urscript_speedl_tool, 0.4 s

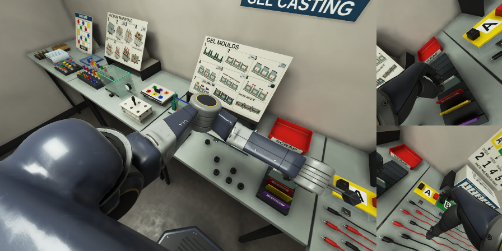R 538 415 40, 0 100 0, 60 0 80, 96, tips 15 -12 123, 21 106 124, 4 106 125, -13 107 122, -28 104 102. L 364 543 225, 0 100 1, -61 0 -79, 0, tips 15 -41 124, 23 -54 125, 6 -53 126, -10 -40 64, -21 -39 57. Base. Head 37 49. Camera 618, 0 75 66, 100 0 0

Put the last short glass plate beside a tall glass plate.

speedl(in_tool([0.000, 0.000, 0.000, 0.00, 0.00, 0.00]), a=5) # right
rq_move(0) # right
set_thumb([0.000, 0.000, 0.000]) # right
set_index([0.000, 0.000, 0.000]) # right
set_middle([0.000, 0.000, 0.000]) # right
set_ring([0.000, 0.000, 0.000]) # right
set_little([0.000, 0.000, 0.000]) # right
speedl(in_tool([-0.003, 0.000, -0.046, 0.00, 0.00, 0.00]), a=5) # left
rq_move(255) # left
set_thumb([-0.003, 0.004, 0.001]) # left
set_index([0.001, 0.002, -0.001]) # left
set_middle([0.000, 0.000, 0.000]) # left
set_ring([0.000, 0.000, -0.009]) # left
set_little([-0.001, -0.001, -0.005]) # left
set_base([0.000, 0.000, 0.000])
set_head([0.00, 0.00])
